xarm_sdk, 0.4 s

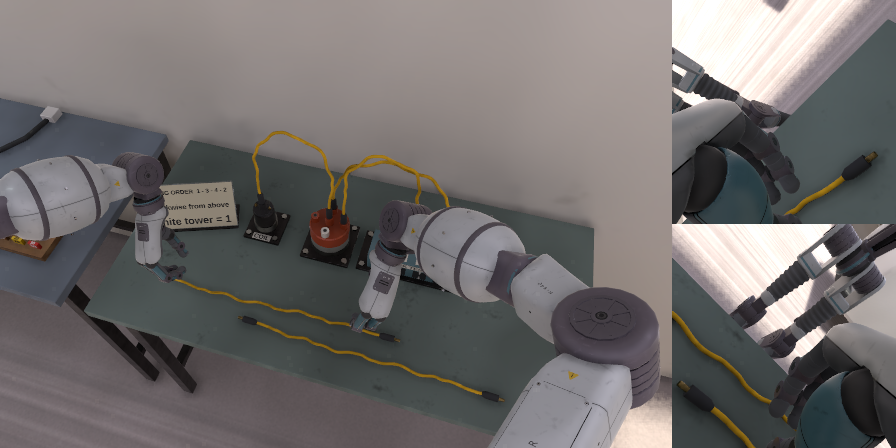R 615 -79 101, 7 31 -95, -100 2 -6, 20, tips 21 38 153, 33 78 155, 9 78 155. L 616 382 99, 23 -30 -93, 97 6 22, 20, tips 21 -38 153, 34 -78 155, 9 -79 155. Camera 143 -172 1149, 53 17 -83, 29 -96 -2
right.set_servo_cartesian([614.5, -79.4, 101.0, -176.2, 18.3, -90.1])
right.set_gripper_position(141)
right.move_thumb(21.2, 37.9, 153.5)
right.move_index(33.5, 77.8, 154.7)
right.move_middle(8.8, 78.3, 154.9)
left.set_servo_cartesian([615.6, 381.7, 99.4, 166.4, 17.8, 89.4])
left.set_gripper_position(143)
left.move_thumb(21.2, -37.8, 153.3)
left.move_index(34.0, -78.0, 154.6)
left.move_middle(9.2, -78.5, 154.7)

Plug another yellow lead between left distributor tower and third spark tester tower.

right.set_servo_cartesian([605.7, -98.3, 71.5, -180.4, 4.0, -89.9])
right.set_gripper_position(138)
right.move_thumb(21.3, 37.8, 153.4)
left.set_servo_cartesian([607.1, 395.6, 69.1, 177.1, 4.3, 89.5])
left.set_gripper_position(142)
left.move_thumb(21.2, -37.5, 153.9)
left.move_index(34.0, -77.9, 154.5)
left.move_middle(9.7, -78.8, 155.1)
